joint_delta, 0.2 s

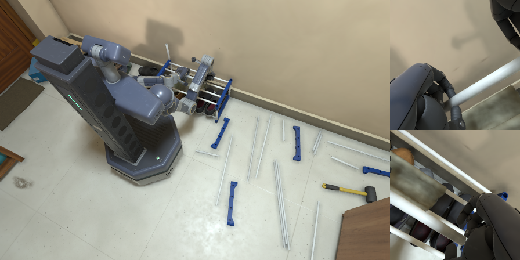R joints 6 40 -3 76 7 -105 0, 532 -213 336, -43 8 -90, 90 2 -43, 20, tips 17 22 106, 17 71 108, 6 43 67, -10 42 59, -22 40 53. L joints 1 38 -72 83 -23 -74 78, 540 -73 329, 43 -4 -90, -90 -2 -43, 2, tips 18 -34 106, 19 -57 108, 6 -45 63, -10 -42 57, -22 -42 51. Torso joints 41. Base. Camera -406 -697 1586, 40 26 -88, 46 -89 -5

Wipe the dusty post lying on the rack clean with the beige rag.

R500500500500500500500505t500497501i499504499m500500506r500500504l501499503 L500500500500500500500498t503481490i504519487m500500500r500500500l501501501 B500500500
